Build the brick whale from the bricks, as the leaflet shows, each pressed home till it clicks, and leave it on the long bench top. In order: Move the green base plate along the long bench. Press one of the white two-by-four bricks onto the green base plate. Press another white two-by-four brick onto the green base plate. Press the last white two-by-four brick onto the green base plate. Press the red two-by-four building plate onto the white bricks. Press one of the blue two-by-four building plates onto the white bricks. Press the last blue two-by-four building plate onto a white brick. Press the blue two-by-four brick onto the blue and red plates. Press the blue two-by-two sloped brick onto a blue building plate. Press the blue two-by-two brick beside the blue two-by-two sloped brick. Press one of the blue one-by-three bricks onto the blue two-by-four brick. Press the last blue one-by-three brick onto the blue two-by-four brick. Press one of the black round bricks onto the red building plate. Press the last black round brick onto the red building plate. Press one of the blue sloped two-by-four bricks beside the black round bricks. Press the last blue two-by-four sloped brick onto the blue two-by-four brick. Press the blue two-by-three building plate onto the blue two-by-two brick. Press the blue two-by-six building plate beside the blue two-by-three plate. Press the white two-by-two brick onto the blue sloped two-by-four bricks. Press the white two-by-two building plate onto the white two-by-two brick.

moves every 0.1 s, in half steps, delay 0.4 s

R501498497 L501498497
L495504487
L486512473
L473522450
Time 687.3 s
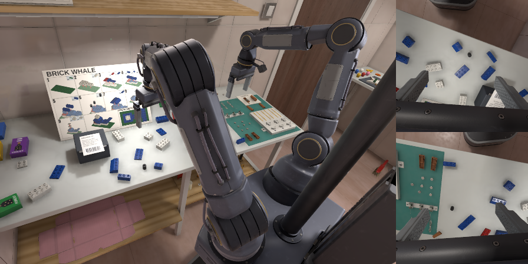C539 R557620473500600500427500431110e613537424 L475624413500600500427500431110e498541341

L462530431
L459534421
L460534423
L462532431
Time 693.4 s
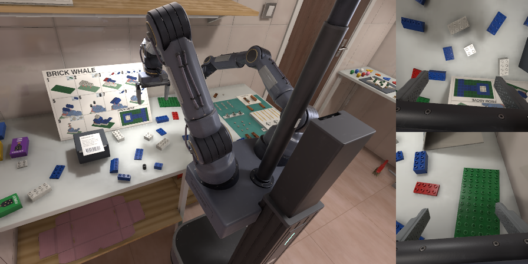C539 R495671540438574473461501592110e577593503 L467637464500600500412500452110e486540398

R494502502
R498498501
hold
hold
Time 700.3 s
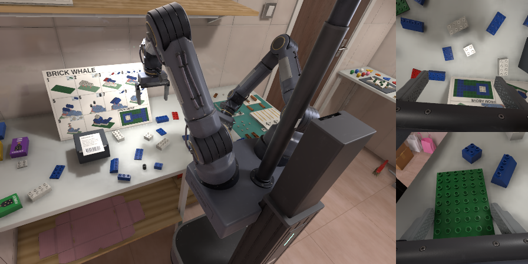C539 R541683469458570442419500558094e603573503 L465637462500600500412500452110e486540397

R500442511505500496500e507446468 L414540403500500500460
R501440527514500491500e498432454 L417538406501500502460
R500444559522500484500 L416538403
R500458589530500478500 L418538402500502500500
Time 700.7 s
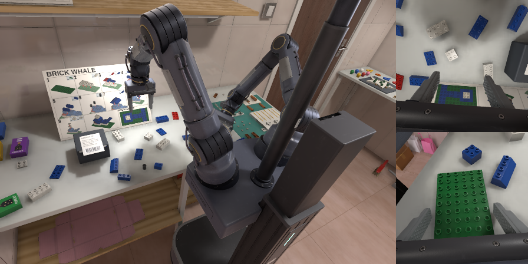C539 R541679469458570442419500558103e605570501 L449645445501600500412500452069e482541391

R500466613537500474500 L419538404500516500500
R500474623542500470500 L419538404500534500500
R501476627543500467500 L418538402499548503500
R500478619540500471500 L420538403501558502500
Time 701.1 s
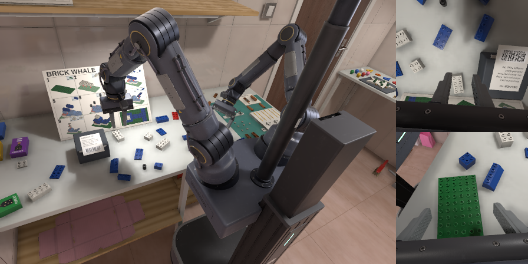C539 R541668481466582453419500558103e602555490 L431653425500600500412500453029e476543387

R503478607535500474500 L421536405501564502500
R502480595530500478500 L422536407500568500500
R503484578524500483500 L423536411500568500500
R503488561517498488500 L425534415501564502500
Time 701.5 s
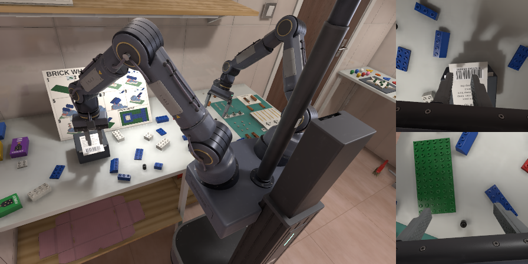C539 R541662506486597480419500559103e591550481 L414662405500600500402500482029e467550382

R503492544510498492500 L429530421501556502500
R502494529507500495500 L435528432499546503500
R503496514 L445524441499536503500
L455518452501528502500
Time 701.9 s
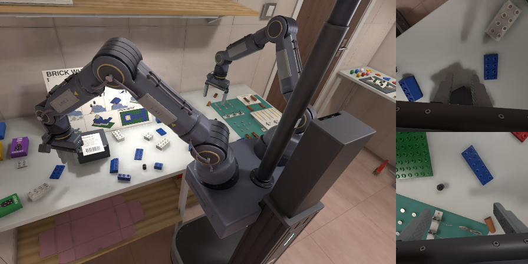C539 R540659523498600497419500558103e583552479 L397670386501600500404501529029e457562373

L468512465501518502500
L480508480500510500500
L490502489
R502500499 L496500495498502501500
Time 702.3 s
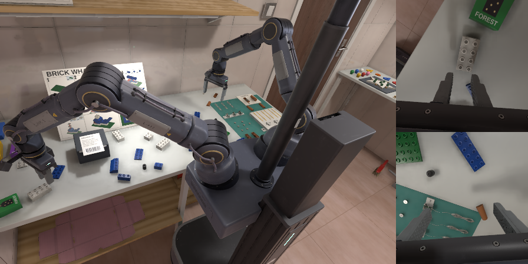C539 R540658527501600500419501558103e582552479 L386675375500600500415500552029e450573367

hold
hold
hold
hold
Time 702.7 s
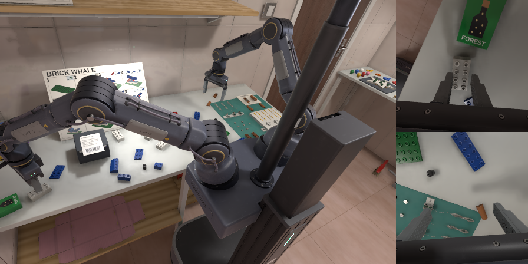C539 R540658527501600500419500558103e582552479 L382677370501600500418500558029e449577366

hold
hold
R504500501 L504496501
hold
R504498499
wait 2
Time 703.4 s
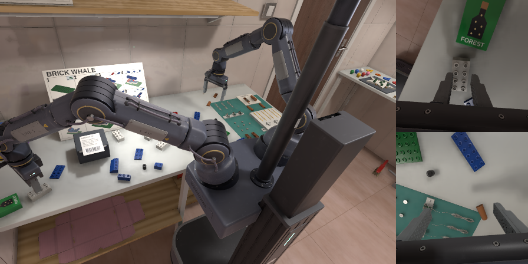C539 R540658527500600500419500558103e582553479 L382677371500600499419501558029e449577366

L504502501503500501500
L509508501
L509512501
L506512500
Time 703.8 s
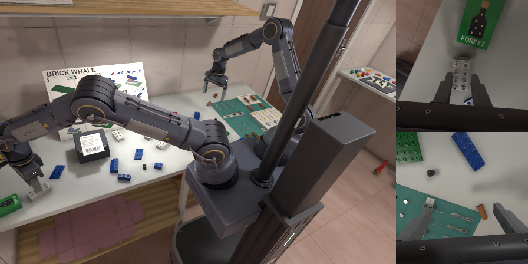C539 R541658527500600500419500558103e582552479 L382677371500600500419501558029e449577366

L504510499
L504508499
L502508499
L502508499
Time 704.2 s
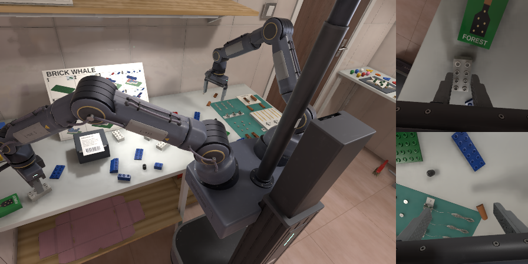C539 R541658527500600500419500558103e582552479 L383679371500600501419500558029e449577366

hold
hold
L502504499500500500482
hold
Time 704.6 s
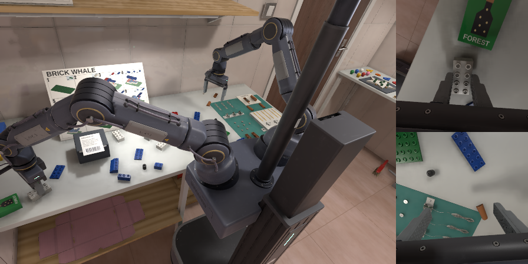C539 R541658527500600500419500558103e582552479 L383681371500600501419500558029e448578366

hold
hold
hold
hold
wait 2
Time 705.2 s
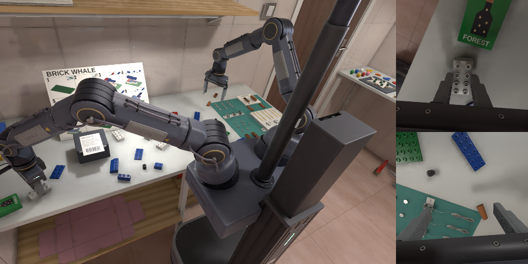C539 R541658527500600500419500558103e582552479 L383681371500600500419500558025e448578366

L504486499
L506468500
L518448508
L535446521
L563458539
L589476553
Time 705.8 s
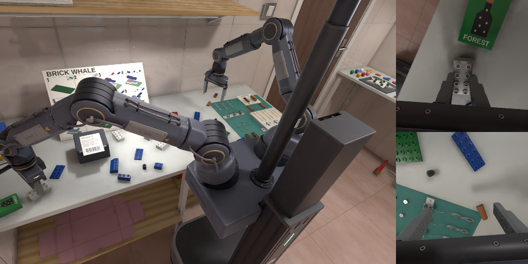C539 R540658527501600500419500558103e582553479 L384677371500600500419500558024e449576366

L609488565
L614494569
L617496571
L617498571
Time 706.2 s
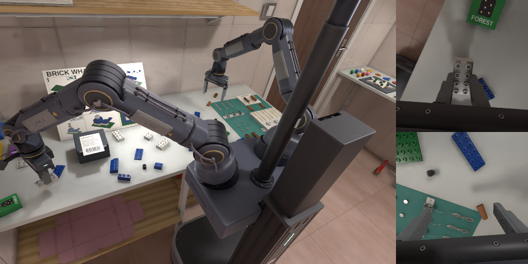C539 R541658527501600500419500558103e582552479 L398670380499600500419499558024e457563368

L617498571
L617498571
L614496569
L614498567
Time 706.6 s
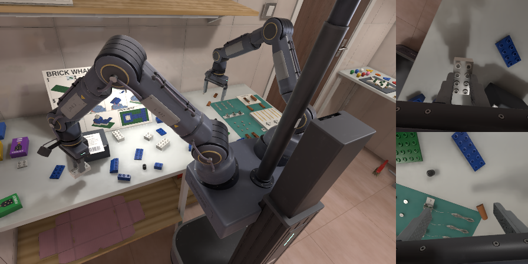C539 R541658527501600500419500558103e582552479 L421670395499600500419499558024e466552373

L614498569
L617498571
L617496571
L616498569
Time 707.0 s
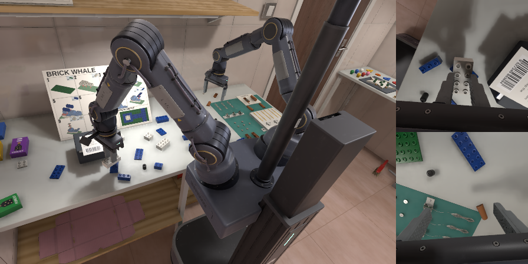C539 R541658527501600500419500558103e582552479 L445669410500600500419499558024e474545378

L612498568
L612498570
L612498570
L617498571
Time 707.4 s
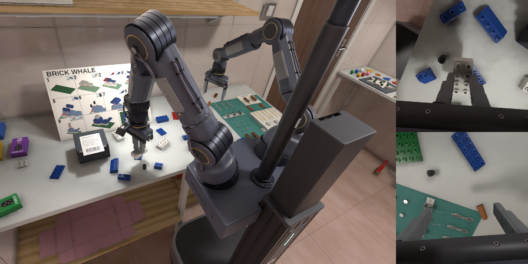C539 R541658527500600500419500558103e582552479 L466669423499600500419499558024e479542387

L616498569e529506575
L617498571e536510576
L615498571
L615498571
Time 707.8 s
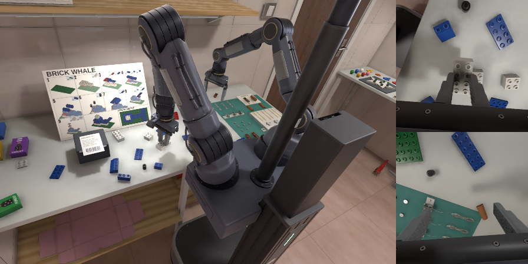C539 R541658527500600500419500558103e582552479 L489669438499600500419499558024e484541401

L612498568
L612500568
L609500567
L600504560
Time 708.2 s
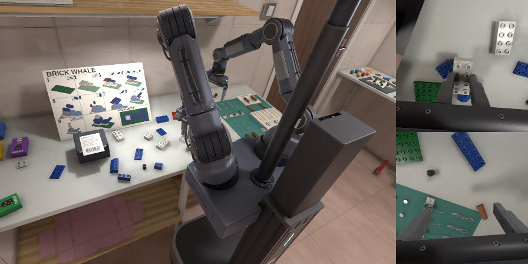C539 R541658527500600500419500558103e582553479 L513669453499600500419500558024e493543417

L582514549
L563524539
L538528522
L516528509
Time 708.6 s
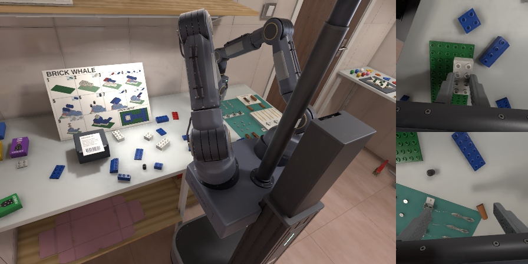C539 R541658527500600500419500558103e582553479 L535669467500600500419500558024e506548431

L504518501
L500508500
L499502498
hold
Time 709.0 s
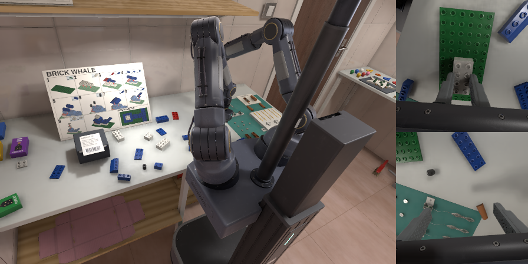C539 R541658527500600500419500558103e582553479 L545675473500600500419500558024e513553438

hold
hold
hold
hold
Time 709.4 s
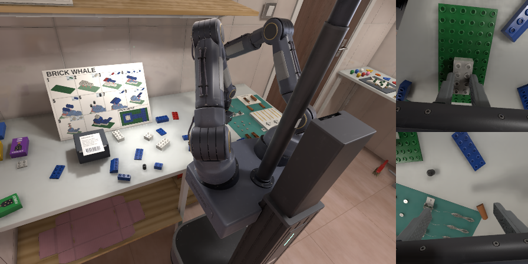C539 R541658527500600500419500558103e582553479 L545676473500600500419500558024e514554439

L499500496
hold
hold
L499498498
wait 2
L500504500
L500508500
L499510498
L499508498
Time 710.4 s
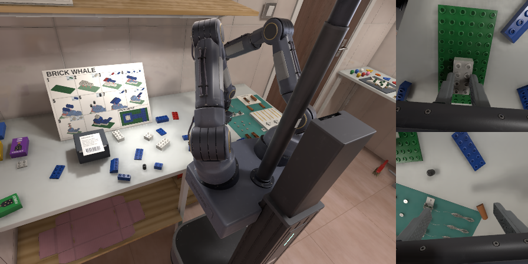C539 R541658527500600500419500558103e582553479 L544676473500600500419500558024e514553439

L499508498
L499510498
L499512498
L499516498
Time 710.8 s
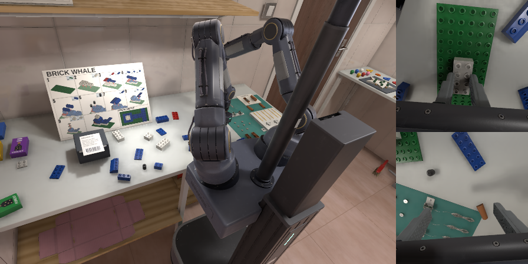C539 R541658527500600500419500558103e582553479 L544678473500600500419500558024e514555440

L499520498
L499522496
L501522496
L501526496
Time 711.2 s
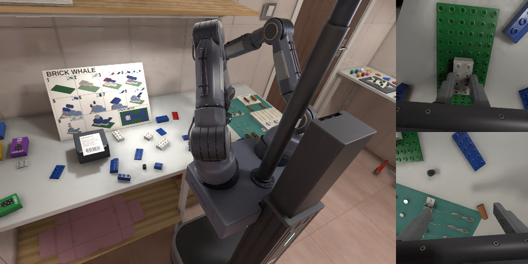C539 R541658527500600500419500558103e582553479 L544679473500600501419500558024e514555441

hold
hold
L499512496500500500510
L499500498500500500509
L499496498
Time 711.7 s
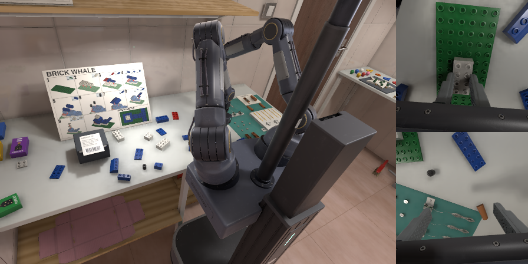C539 R541658527500600500419500558103e582553479 L544679473500600501419499558024e515555441

L501496497
hold
L501492497
L495476498
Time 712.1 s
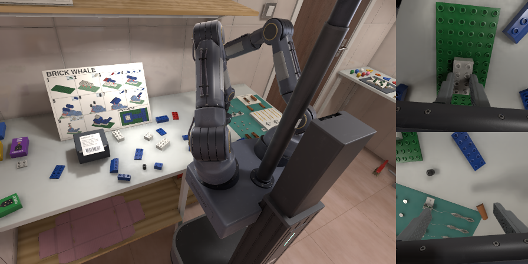C539 R541658527500600500419500558103e582553479 L544679473500600501419500558033e514555441

L483460495500500500527
L456460490500502500500
L429470485500504500500
L400486481500506500500
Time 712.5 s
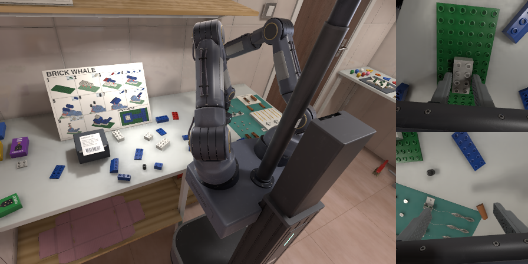C539 R541658527500600500419500558103e582552479 L544677473500600501419499558033e514554440

L380498480500506500500
L370506477500508500500
L370506477500508500500
L372506476500508500500
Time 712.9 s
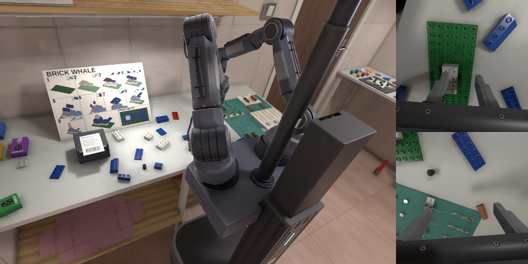C539 R541658527500600500419500558103e582553479 L527671470500600501421500561060e503549432

L372506476499508503500
L370506477499508503500
L374506480501510502500
L373506478500510500500
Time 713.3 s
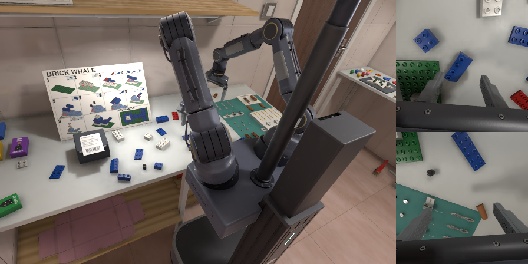C539 R541658527500600500419500558103e582552479 L503672466501600501424500565060e486550422

L373508478500508500500
L370506477501508502500
L373506478501508502500
L379506478501508502500
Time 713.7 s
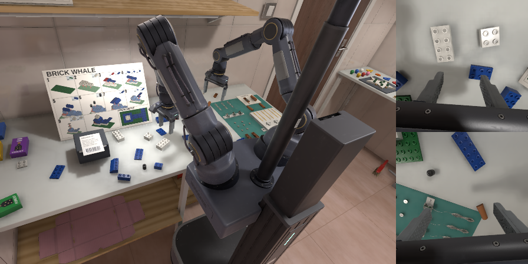C539 R541658527500600500419500558103e582552479 L476674461500600500428500570060e474553412

L386506479500506500500
L405504483500504500500
L419502487501504502500
L443502491501504502500
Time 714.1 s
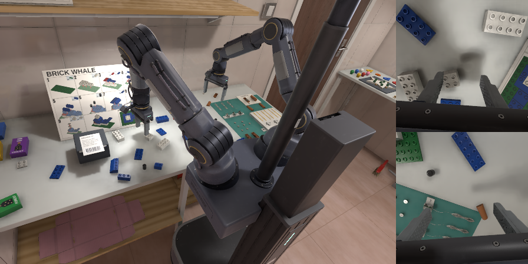C539 R541658527500600500419500558103e582552479 L449675457500600500432500573060e464559405

L459500493
L480500497
L493498498
L499498498
